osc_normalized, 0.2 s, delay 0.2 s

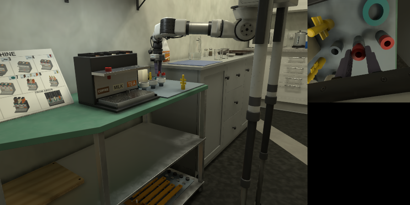R 822 -70 880, -1 0 -100, 0 -100 0, 27. Base. Camera -147 1172 1103, 61 -74 -27, -78 -63 -3

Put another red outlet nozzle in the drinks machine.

[-0.094, 0.165, 0.131, 0.000, 0.000, 0.000, 1.00, 0.000, 0.000, 0.000]
